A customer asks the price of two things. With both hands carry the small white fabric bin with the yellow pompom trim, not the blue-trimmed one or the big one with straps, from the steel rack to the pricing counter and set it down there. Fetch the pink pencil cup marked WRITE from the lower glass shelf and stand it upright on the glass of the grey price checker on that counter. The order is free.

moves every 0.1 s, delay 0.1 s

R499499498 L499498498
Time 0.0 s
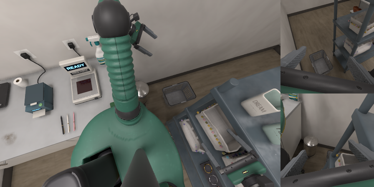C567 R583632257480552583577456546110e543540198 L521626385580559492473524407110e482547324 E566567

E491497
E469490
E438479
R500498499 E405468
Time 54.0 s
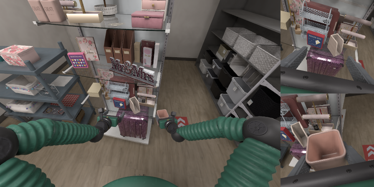C545 R541672370487557581599500516072e587572287 L458655365512556582599500486104e426553270 E500545

R504486489
R502492495
hold
hold
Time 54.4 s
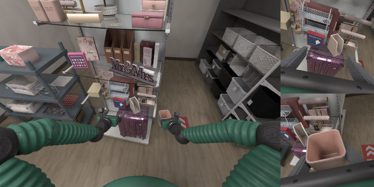C545 R543668366487557581599500516072e587566280 L458655365512556582599500486104e427553270 E500545

hold
B500504503
B500511509
B500520516
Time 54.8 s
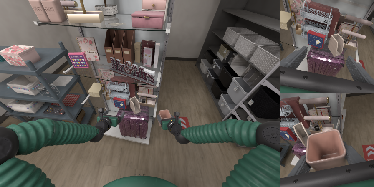C545 R542668366487557581599500516072e586566279 L457655365512556582599500486104e426553270 E500545

B499527523
B499535529
B499542534
B499548539
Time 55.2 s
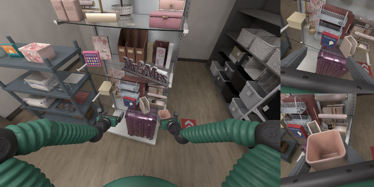C545 R540668366487557581599500516072e587566279 L456655365512556582599500486104e426553271 E500545

B498553545
B497558549
B497562552
B497565555
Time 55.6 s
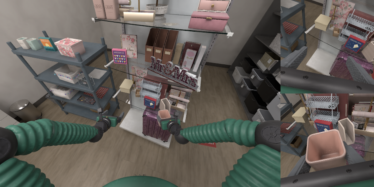C545 R541668366487558581599500516072e589566278 L457655365512556582599500486104e429553271 E500545

B496568557
B496570558
B496571559
B496570558
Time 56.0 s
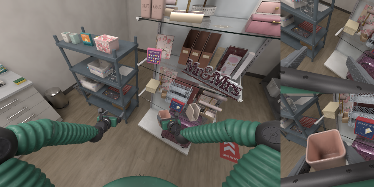C545 R542668366487558581599500516072e591566277 L457655365512556582599500486104e430553271 E500545

B497568557
B497566556
B497563553
B497559549
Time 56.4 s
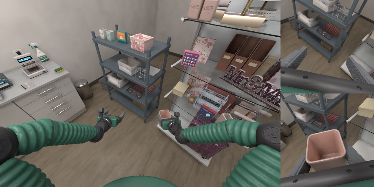C545 R543668366487558581599500516072e592566277 L458655365512556582599500486104e432553271 E500545

B498554545
B498549541
R503498498501499501500 B498543536
B499536530
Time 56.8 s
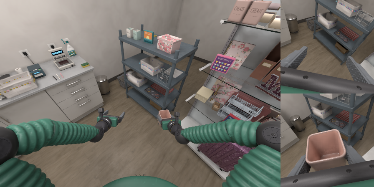C545 R543668366487557581599499516072e592566278 L459656365512556582599499486104e431553271 E500545

R504498498 B500528524
B500520517
B499513511
hold
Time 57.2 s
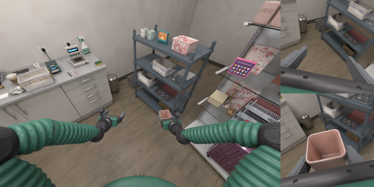C545 R544668366486557581599500517072e592567279 L460656365512556582599499486104e431553270 E500545

B503501501
R503498498500500500500 B507501502
B511502504
B515503506
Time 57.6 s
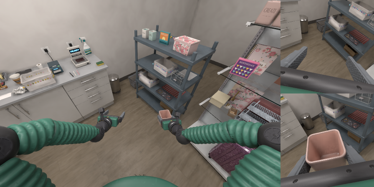C544 R543668366486557581599500517072e588567280 L458655366512556582599500486104e427553271 E500545

B520504508
B525505509
B529505511
B533506513
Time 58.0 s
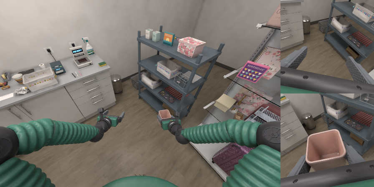C544 R543668367486557581599500517072e588567279 L458655366512556582599500486104e427553270 E500545

B538507514
B542508516
B545509518
B548510519
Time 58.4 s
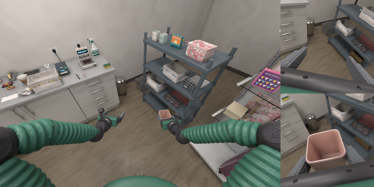C545 R542668366486557581599500517072e588567277 L458655366512556582599500486104e427553269 E500545

B552510520
B555511521
B558512522
B560512524
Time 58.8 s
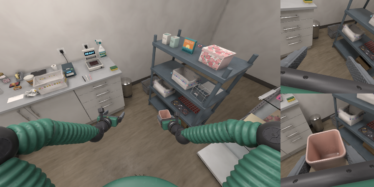C545 R542668366486557581599500517072e588567276 L458655366512556582599500486104e427553268 E500545

B563513525
B565514525
B567514526
B569514527
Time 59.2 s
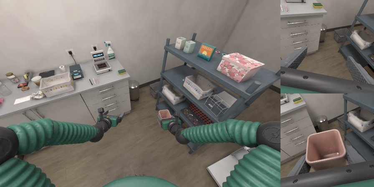C545 R542668366486557581599500517072e588566275 L458655365512556582599500486104e427553267 E500545

B570514527
B571515528
B572515528
B573515528
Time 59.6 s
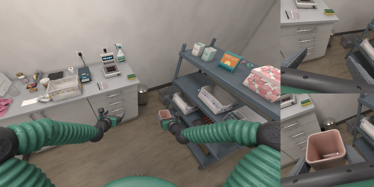C545 R542668366486557581599500517072e588566275 L458655365512556582599500486104e427553267 E500545

B573515528
B572516528
B572515528
B572515528
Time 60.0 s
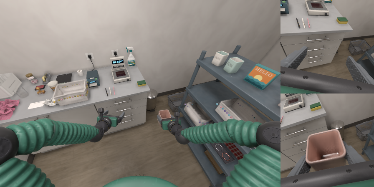C545 R542668366486557581599500517072e588566274 L458655365512556582599500486104e427553266 E500545

B571515528
B569515527
B567514526
R499497498 B566513526
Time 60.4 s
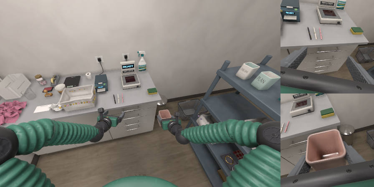C545 R542668366486557581599500517072e588566274 L458655365512556582599500486104e427553266 E500545

B564513525
B561513524
B559512523
B556511522
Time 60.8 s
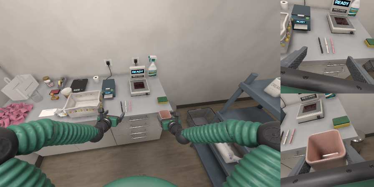C545 R542668366486557581599500517072e588566275 L458655365512556582599500486104e427553267 E500545

B553511521
B550510519
B546509518
B542508517
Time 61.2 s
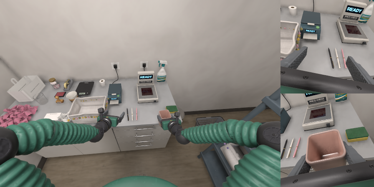C545 R543668366486557581599500517072e588566276 L458655365512556582599500486104e427553267 E500545

B539508515
B535507513
B531506512
B526505510
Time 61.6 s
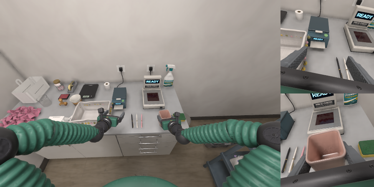C545 R543668366486557581599500517072e588566277 L458655365512556582599500486104e427553268 E500545

B522504508
B517503507
B513502506
B508502503
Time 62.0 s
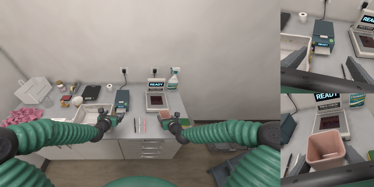C545 R543668366486557581599500517072e588566278 L458655365512556582599500486104e427553269 E500545

B504501501
hold
hold
hold
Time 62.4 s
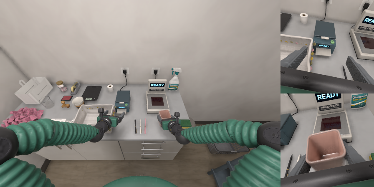C545 R543668366486557581599500517072e588566279 L458655365512556582599500486104e427553270 E500545

hold
hold
hold
hold
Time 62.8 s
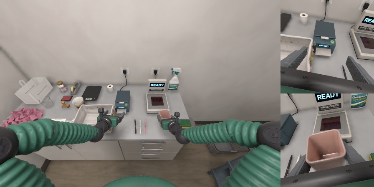C545 R543668366486557581599500517072e588566280 L458655365512556582599500486104e427553270 E500545

R500498503
R499498509500501500500
R499497519
R499497528500502500500
R498497536500503500500
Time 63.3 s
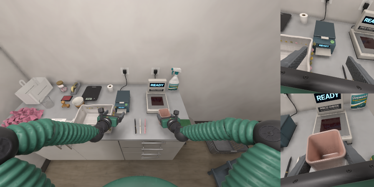C545 R542668371487557581599500516072e587567282 L458655365512556582599500486104e427553270 E500545

R498497542501503500500
R498497546501503500500
R498497547500504500500
R498496547500504500500
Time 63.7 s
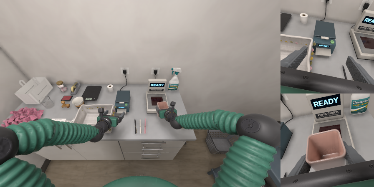C545 R542668388490557582599500512072e582572290 L458655365512556582599500486104e427553270 E500545

R498496546500503500500
R498497545501503500500
R498499543501503500500
R498503538501503500500
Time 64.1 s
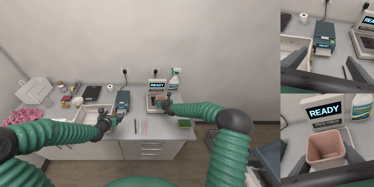C545 R541668408494558581600500507072e574578300 L458655365512556582599500486104e427553270 E500545

R499506533
R499509525
R500511518
R500512511e489516510
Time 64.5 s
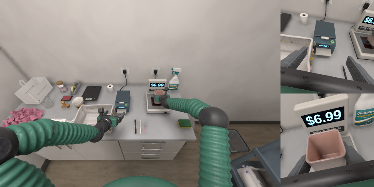C545 R541672423496557582600500505072e566587307 L458655365512556582599500486104e427553269 E500545

R500511505e491513508
R500508501500501499500e496510505
R501504499e500508503
R501502498e501506502
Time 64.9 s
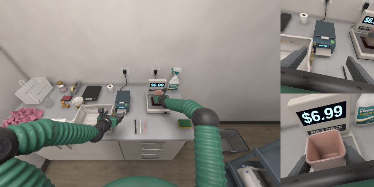C545 R541677427496557582600500505072e563592310 L458655365512556582599500486104e427553269 E500545

R501504498500500500530e500505502
hold
hold
hold
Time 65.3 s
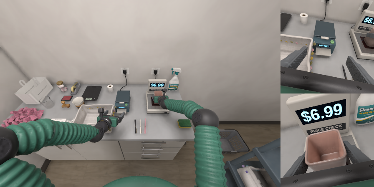C545 R541679427497557582600500504092e564594311 L458655365512556582599500486104e427553270 E500545

hold
hold
hold
R501496495
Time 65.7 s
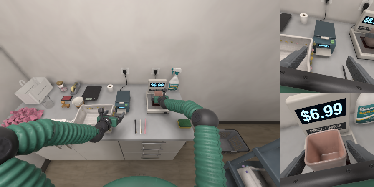C545 R541679427497557582600500504102e564594311 L458655365512556582599500486104e427553270 E500545

R501493491
R501488485
R502484479
R502481472
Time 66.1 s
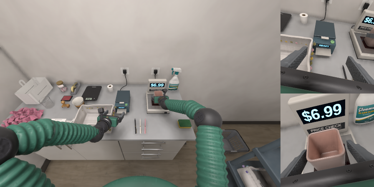C545 R541677424497557582600500504102e566590309 L458655365512556582599500486104e427553270 E500545

R503479466500499500500
R502480461
R502482458499498500500
R501485454499497500500
